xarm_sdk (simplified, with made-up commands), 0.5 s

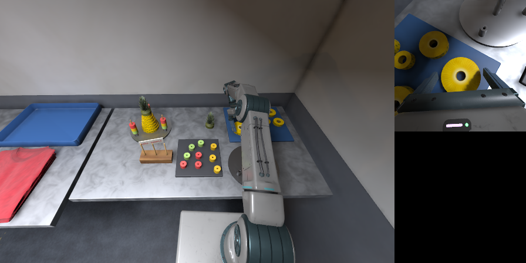R 659 -84 46, -43 -36 -83, -64 76 0, 110. Base. Camera 2 153 715, 67 3 -75, 4 -100 0
arm.set_servo_cartesian([658.9, -83.6, 45.8, -179.9, -34.2, -139.9])
arm.set_gripper_position(850)
base.move(0.0, 0.0, 0.0)

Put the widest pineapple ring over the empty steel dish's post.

arm.set_servo_cartesian([659.3, -83.5, 32.4, -179.9, -34.2, -139.9])
